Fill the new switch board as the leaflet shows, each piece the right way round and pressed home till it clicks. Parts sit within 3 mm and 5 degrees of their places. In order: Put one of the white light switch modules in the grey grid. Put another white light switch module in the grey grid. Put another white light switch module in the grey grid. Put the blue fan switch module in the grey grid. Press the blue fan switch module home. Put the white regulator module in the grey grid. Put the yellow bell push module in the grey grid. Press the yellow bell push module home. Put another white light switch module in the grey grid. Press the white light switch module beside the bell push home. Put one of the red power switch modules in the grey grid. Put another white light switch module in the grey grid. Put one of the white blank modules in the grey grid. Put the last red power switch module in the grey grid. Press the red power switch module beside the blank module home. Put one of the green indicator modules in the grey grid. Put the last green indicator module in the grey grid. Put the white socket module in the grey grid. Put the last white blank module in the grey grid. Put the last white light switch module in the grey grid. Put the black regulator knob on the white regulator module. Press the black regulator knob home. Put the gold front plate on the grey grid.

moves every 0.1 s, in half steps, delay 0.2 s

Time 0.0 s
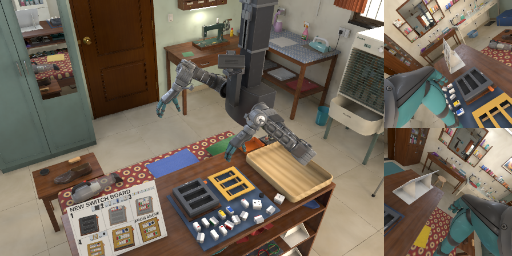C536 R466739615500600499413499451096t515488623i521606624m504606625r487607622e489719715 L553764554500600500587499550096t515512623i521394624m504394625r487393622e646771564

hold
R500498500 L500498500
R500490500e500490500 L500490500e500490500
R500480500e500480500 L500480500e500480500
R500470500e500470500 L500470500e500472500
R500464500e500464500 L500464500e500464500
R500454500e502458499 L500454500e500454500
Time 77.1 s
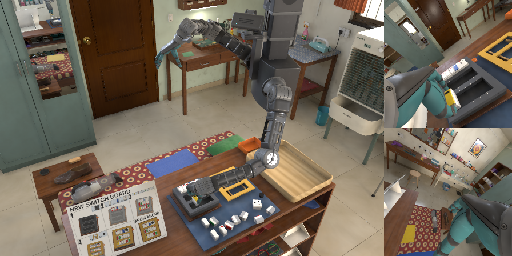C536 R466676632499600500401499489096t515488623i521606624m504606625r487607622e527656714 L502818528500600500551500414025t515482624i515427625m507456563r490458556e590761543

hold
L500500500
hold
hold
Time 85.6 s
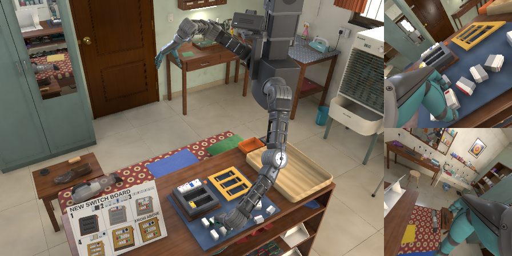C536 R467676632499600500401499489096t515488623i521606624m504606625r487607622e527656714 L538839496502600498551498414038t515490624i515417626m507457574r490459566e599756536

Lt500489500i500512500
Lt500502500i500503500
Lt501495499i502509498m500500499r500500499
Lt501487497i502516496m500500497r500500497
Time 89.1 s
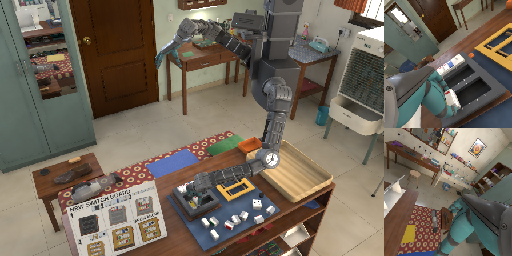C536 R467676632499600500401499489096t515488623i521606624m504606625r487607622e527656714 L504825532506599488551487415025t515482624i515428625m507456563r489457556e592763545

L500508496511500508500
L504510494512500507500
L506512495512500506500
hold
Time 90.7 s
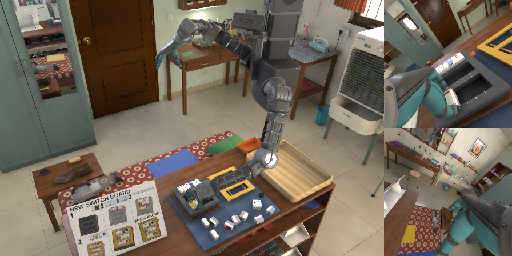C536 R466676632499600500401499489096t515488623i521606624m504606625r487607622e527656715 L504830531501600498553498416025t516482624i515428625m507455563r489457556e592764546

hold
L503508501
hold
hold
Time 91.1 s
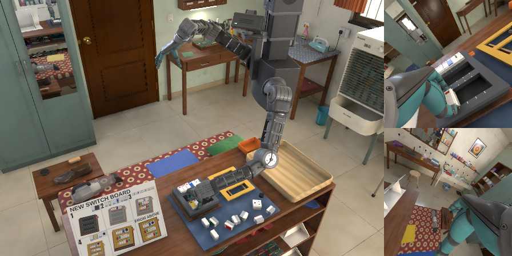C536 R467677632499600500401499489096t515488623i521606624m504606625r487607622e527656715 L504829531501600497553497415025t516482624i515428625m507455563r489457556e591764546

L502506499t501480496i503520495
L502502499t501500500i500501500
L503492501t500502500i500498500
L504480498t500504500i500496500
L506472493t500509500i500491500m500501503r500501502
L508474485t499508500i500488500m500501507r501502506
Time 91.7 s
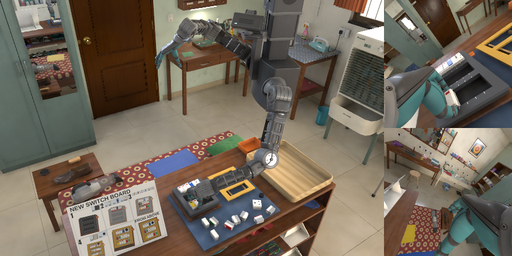C536 R467676632499600500401499489096t515488623i521606624m504606625r487607622e527656714 L504828531501600497553497415029t516484624i515425625m507455563r489457556e592764546

L519486469t499504500i500493500m500502507r501502508
L526496457i500498500m499500506
L521506466i500501500m499500504r500500504
L510510484t500499500m500500503
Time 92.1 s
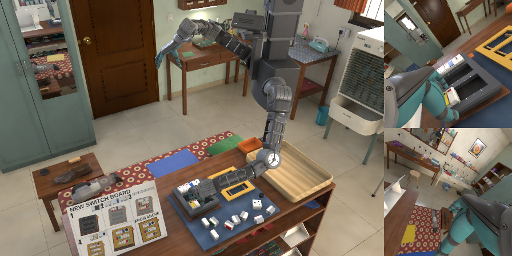C536 R467676632499600500401499489096t515488623i521606624m504606625r487607622e527656714 L507824527501600497553496415040t515491624i515415625m507457570r490459562e594762544

L504512498m500500502r500500502
L505514502501500497500
L508524503
L507530506
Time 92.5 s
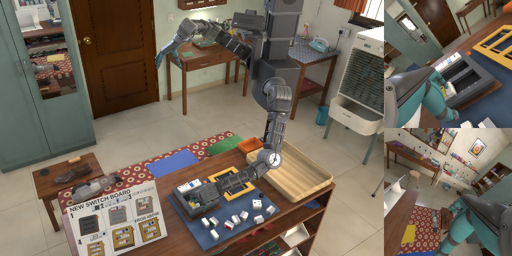C536 R467676632499600500401499489096t515488623i521606624m504606625r487607622e527656715 L509825523501600497553497415040t515491624i515415625m506457574r490459566e595762543

L507530506i500502500
L507526506
L505510502
L502492499494500496500
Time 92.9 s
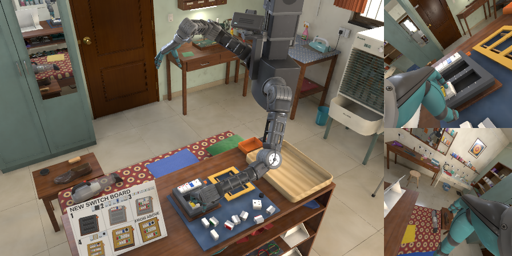C536 R466676632499600499401499489096t515488623i521606624m504606625r487607622e527656715 L509826523500600500552500415040t515490624i515415625m506456574r490459566e594762543

L498490501i500502501
L497492499
hold
Li500499500
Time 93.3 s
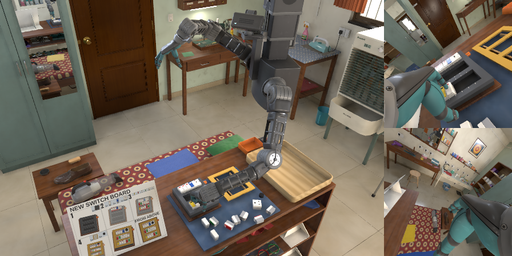C536 R467677632499600500401499489096t515488623i521606624m504606625r487607622e527656715 L509825523502600498552497415039t515490624i515417625m506456574r490459566e595761542

hold
L498500501e506490488
Le511476473
L499498498e513466463
Le510464464
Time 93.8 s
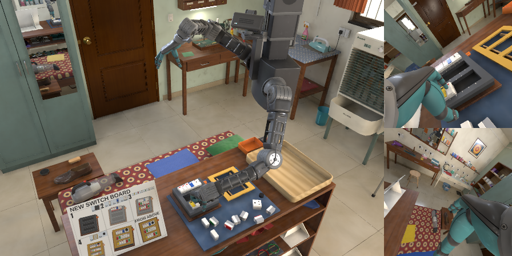C536 R467676632499600500401499489096t515488623i521606624m504606625r487607622e527656714 L509825523502600497552496415039t515490624i515416626m506456574r490459566e596759540

Le508462465
L498500501501500502500e504462467
Le501462469
Le500462471
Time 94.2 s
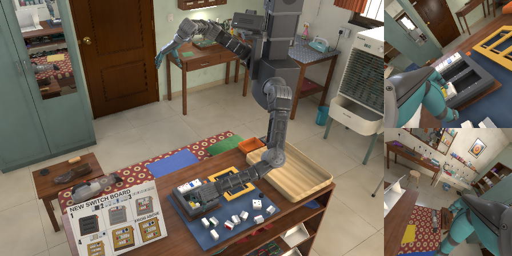C536 R467676632499600500401499489096t515488623i521606624m504606625r487607622e527656714 L509825523502600497552496415039t515490624i515416626m506456574r490459566e597751532

Le497462475
Le494462478
Le492464479
L498500501e491466482
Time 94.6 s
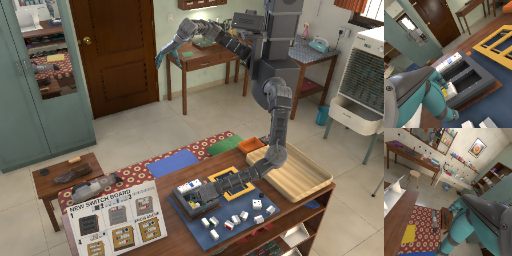C536 R467676632499600500401499489096t515488623i521606624m504606625r487607622e527656714 L509825523502600497552497415039t515490624i515416626m506456574r490459566e597745528

Le490468485
Le490468487
Le488470488
L500498500e489472490
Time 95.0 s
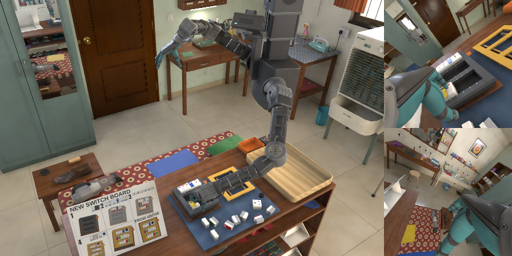C536 R467676632499600500401499489096t515488623i521606624m504606625r487607622e527656714 L509825523502600497553497415039t515490624i515416626m506456574r490459566e594736523

Le489474490
Le489474492
Le486476493
Le487476495
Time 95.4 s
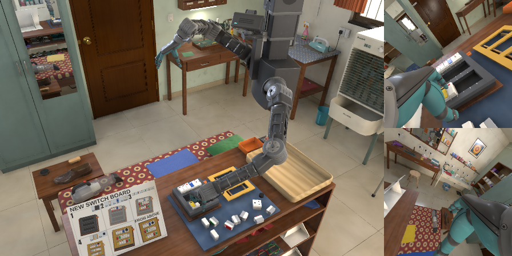C536 R467676632499600500401499489096t515488623i521606624m504606625r487607622e527656715 L509824523502600497553497415039t515490624i515416626m506456574r490459566e592732521

Le487478495
L508490498498496501500
L523476498497492504500
L560480496492478511500
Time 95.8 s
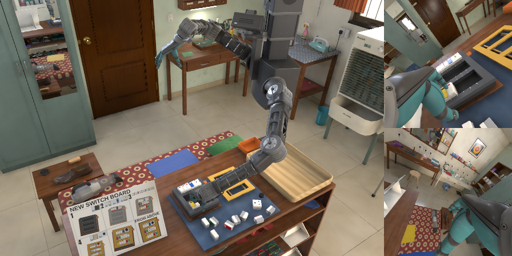C536 R466677632499600500401499489096t515488623i521606624m504606625r487607622e527656715 L509824523502600497553497415039t515490624i515416626m506456574r490459566e590725519

L594494498486462518500
L603504498484456518500
L588506498484458518500
L573506501484460517500
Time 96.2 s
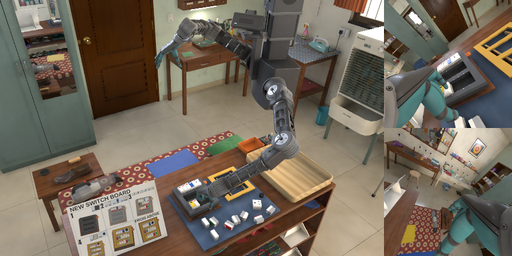C536 R467676632499600500401499489096t515488623i521606624m504606625r487607622e527656715 L520821522495599491566496425039t515490624i515416626m506456574r490459566e604716515

L584512500478454515500
Re501500502 L595518499475444516500e537470503
L599520499469438515500
L599520499466436512500
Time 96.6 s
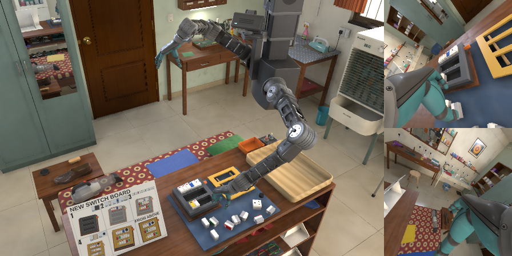C536 R467676632499600500401499489096t515488623i521606624m504606625r487607622e527656715 L541823522489595472589497455039t515490624i515416626m506456574r490459566e618702514

L607526498463436506500
L603528498464436504500
L604532500466440498500
L601536499469446495500
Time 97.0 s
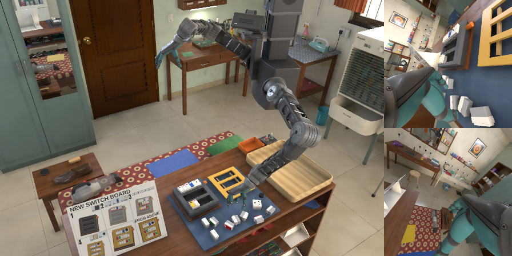C536 R467676632499600500401499489096t515488623i521606624m504606625r487607622e527656715 L560826521498586450600499494039t515490624i515416626m506456574r490459566e618704514

L585536497475460494500
L558530497482472495500
L532518498490484498500
L511508499
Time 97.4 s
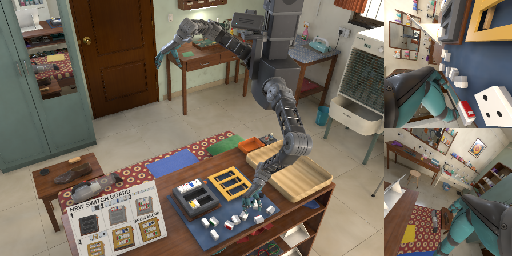C536 R467676632499600500401499489096t515488623i521606624m504606625r487607622e527656714 L582832520522574436595500531039t515490624i515416626m506456574r490459566e613717515

hold
hold
hold
hold
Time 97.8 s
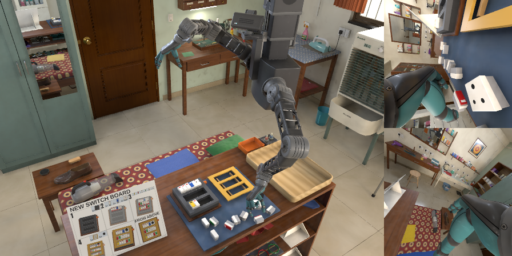C536 R467676632499600500401499489096t515488623i521606624m504606625r487607622e527656714 L586834519527571435593500538039t515490624i515416626m506456574r490459566e611721516

hold
L503524496499498498500
L506544493
L505544497e480532509
L504528498
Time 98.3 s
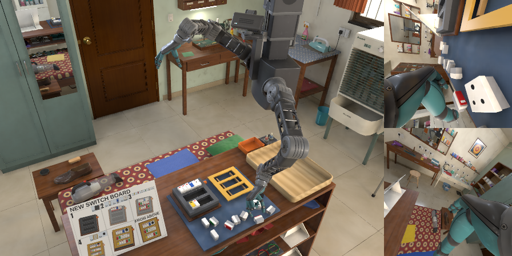C536 R467676632499600500401499489096t515488623i521606624m504606625r487607622e527656715 L586836519527570434592500538039t515490624i515416626m506456574r490459566e611723516

L497514499
hold
hold
hold
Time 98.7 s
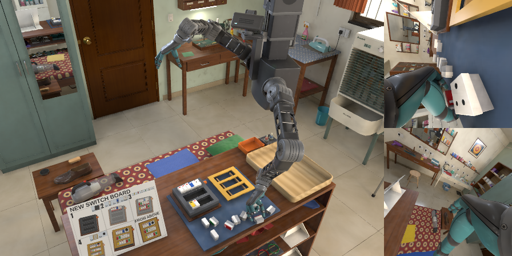C536 R467676632499600500401499489096t515488623i521606624m504606625r487607622e527656714 L587843518528570434592500539039t515490624i515416626m506456574r490459566e608728518

hold
Lt500489500i500511500
hold
Lt499489500i500512500
Li500503500
Lt500496499i501508498r500500499
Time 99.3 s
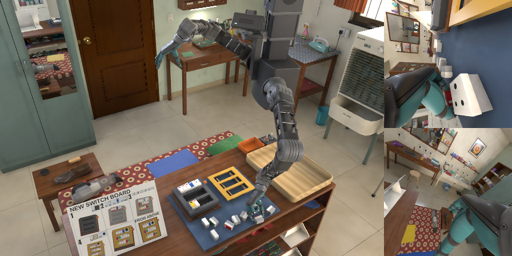C536 R467676632499600500401499489096t515488623i521606624m504606625r487607622e527656714 L587843518528570435592500539027t515482625i515424626m506456574r490459566e608728518

Lt502488497i502516496m500500497r500500497
Lt502482496i502521495
Lt502480496i502518496m500500497r500500497
L500486500500502500500t501479495i502520495m500500497r500500497
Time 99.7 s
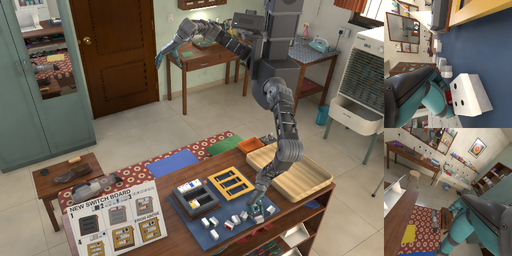C536 R467676632499600500401499489096t515488623i521606624m504606625r487607622e527656714 L587843518528570434592500539026t515482624i515427625m506456573r490459565e608728518

L498462501503506501500m500500497
L487442502508524503500m500500497r500500497
L473434504515550504500
L464438508521568503500t501480496m500500497r500499497
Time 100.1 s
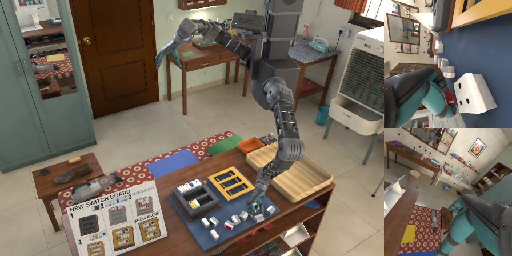C536 R467676632499600500401499489096t515488623i521606624m504606625r487607622e527656714 L587839519526571435593500537025t515481624i514427625m506456569r490459561e609725517

L458446509525574501500
L453456509526576499500m500500497r500499498
L451462510527576496500
L459472506523568492500
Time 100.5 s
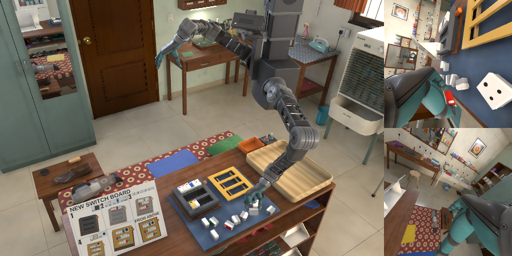C536 R467677632499600500401499489096t515488623i521606624m504606625r487607622e527656715 L577826521494582442599499488025t515482624i514427625m506456565r490458557e621700514

L470480503515552490500m500499499r500499499
L477488502512540492500
L477490502512536492500
L474488501510536493500
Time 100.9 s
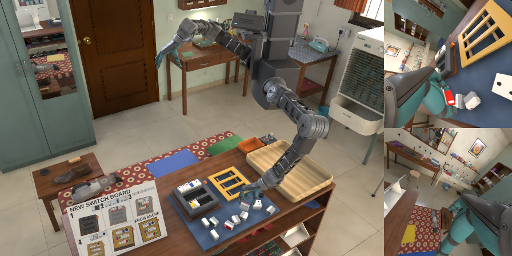C536 R467676632499600500401499489096t515488623i521606624m504606625r487607622e527656715 L569821523477589460586499450025t515482624i514427625m506456563r490458556e625692515

L476490500507536492500
L477492502507536492500
L476492505508536489500
L474490506508536489500
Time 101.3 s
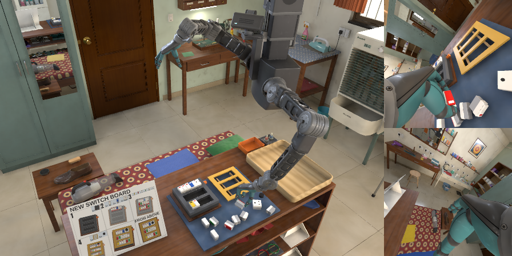C536 R467676632499600500401499489096t515488623i521606624m504606625r487607622e527656714 L564819524473593473570499429025t515482624i514427625m506455563r490457556e623690515

L469490506507540488500
L468490506508544485500
L466490507508548483500
L464490508506550484500
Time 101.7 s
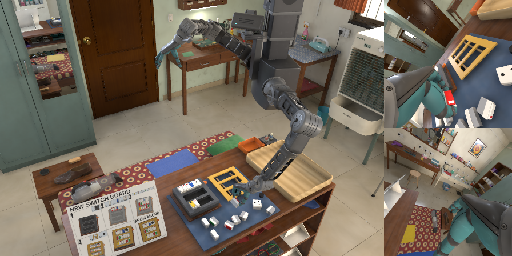C536 R467677632499600500401499489096t515488623i521606624m504606625r487607622e527656714 L558817525475596486547499412025t515482624i514427625m506455563r490457556e616689514

L464492508503550483500
L464492508503550483500
L467492505499550483500
L469494504496548482500
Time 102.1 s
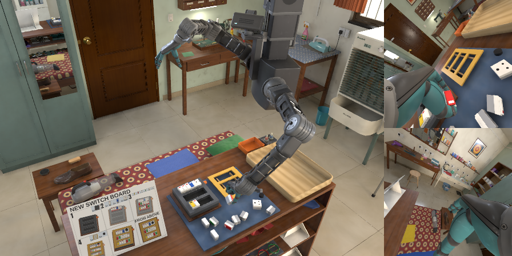C536 R467676632499600500401499489096t515488623i521606624m504606625r487607622e527656714 L551815528484599498513500401025t515482624i514427625m506455563r490457556e611697513

L465494506494550483500t500479496i504520496
L459494511493554481500
L454494515491560480500
L451496519488566479500
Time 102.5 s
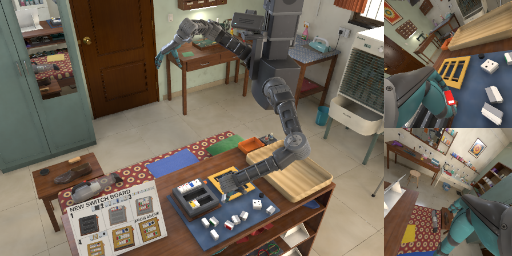C536 R467677632499600500401499489096t515488623i521606624m504606625r487607622e527656714 L545814528496600501477500403025t515481624i515427625m506455563r490457556e613723516

L448496520486572480500
L443494520483576482500e394524537
L443494520479578483500e396492527
L445494519476578487500t503480496e402474522
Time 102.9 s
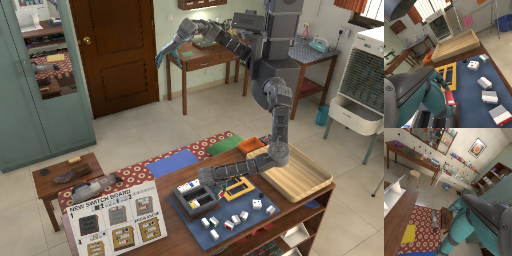C536 R467676632499600500401499489096t515488623i521606624m504606625r487607622e527656714 L536814531510599492436500423025t514481624i516427626m506455563r490457556e595739524

L448498520473578490500e414470523
L448500520472578493500e423466523
L449502519474576497500e436476524
L450504517473574499500
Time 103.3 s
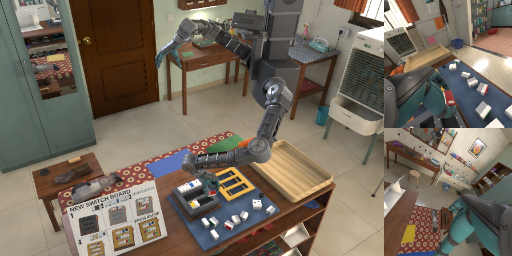C536 R467676632499600500401499489096t515488623i521606624m504606625r487607622e527656714 L525813534509595469405499470025t514481624i516427626m506455563r490457556e575736530

L451506519473574504500t503480496i501520495
L447508519475574508500
L446510517475574512500
L443516516476574514500
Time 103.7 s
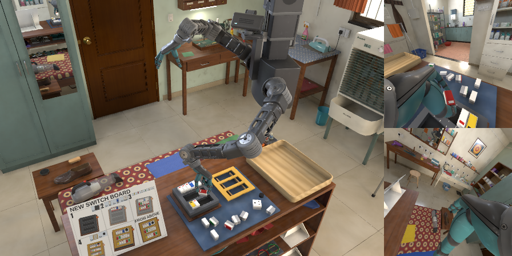C536 R467676632499600500401499489096t515488623i521606624m504606625r487607622e527656714 L511813537483586451405500531025t515481624i515427626m506455563r490457556e564733535

L441520517479572517500e483486506
L447522514485562516500e483486506
L458520509490546511500
L474516506494530507500
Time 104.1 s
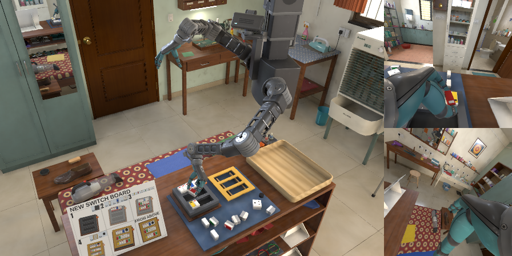C536 R467677632499600500401499489096t515488623i521606624m504606625r487607622e527656714 L498817541450575456434500575025t516481624i515427625m506455563r490457556e560731537

L490508502
hold
L500502500501500502500
L500502500
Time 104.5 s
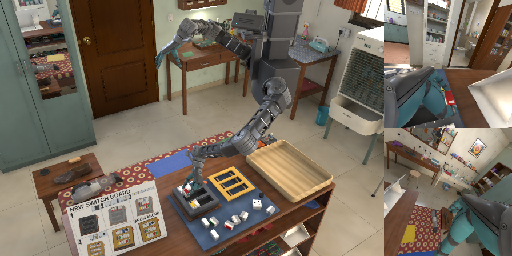C536 R467676632499600500401499489096t515488623i521606624m504606625r487607622e527656714 L492819542440571464449501586025t516481624i515427625m506455563r490457556e560731537

hold
hold
hold
L505514496507502506500
L507528492513504509500
